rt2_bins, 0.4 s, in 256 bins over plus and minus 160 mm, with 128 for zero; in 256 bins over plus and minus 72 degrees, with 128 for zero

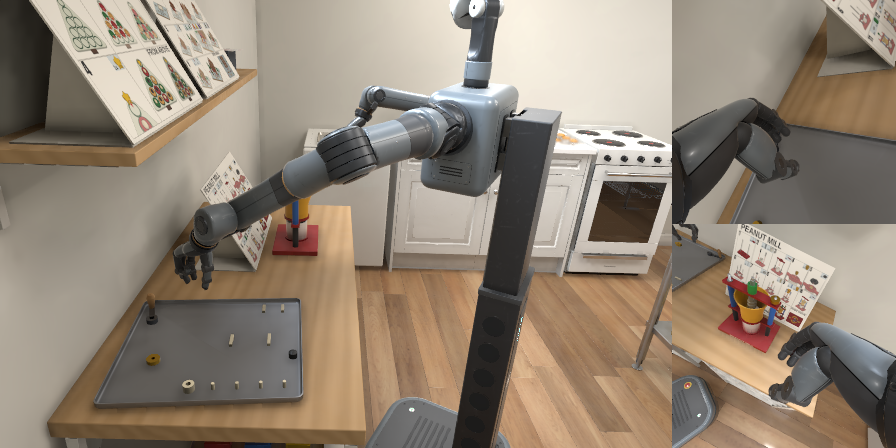R 514 -255 273, -32 13 -94, 83 51 -21, 40, tips 17 18 124, 26 75 125, 6 75 124, -15 75 121. L 542 515 122, 0 0 -100, -99 15 0, 40, tips 17 -19 123, 26 -75 125, 6 -75 125, -13 -40 67. Base. Camera -257 1271 739, 44 -81 -40, -87 -49 3

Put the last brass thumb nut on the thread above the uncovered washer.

0 128 128 128 128 128 128 149 128 128 128 128 128 128 128 128 128 128 128 128 115 207 101 127 128 155 150 128 128 128 128 128 128 128 128 128 128 128 128 128 128 128
